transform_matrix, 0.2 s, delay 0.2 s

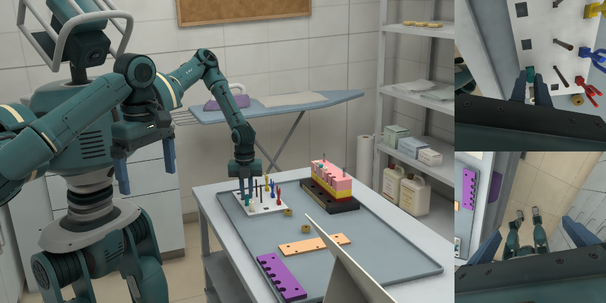R 396 -128 1229, 0 0 -100, 0 -100 0, 110. L 185 463 906, 0 1 -100, 84 54 0, 15. Base. Camera 1064 -689 1573, -60 73 -33, 78 62 -6
right matrix: 1.000 0.000 0.000 0.396 0.000 -1.000 0.000 -0.128 0.000 0.000 -1.000 1.229; gripper: 0.110
left matrix: -0.538 0.843 0.001 0.185 0.843 0.538 0.005 0.463 0.004 0.003 -1.000 0.906; gripper: 0.015
base: 0.000 0.000 0.000

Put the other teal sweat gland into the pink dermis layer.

left matrix: -0.379 0.925 0.001 0.199 0.925 0.379 -0.002 0.476 -0.002 0.000 -1.000 0.976; gripper: 0.009
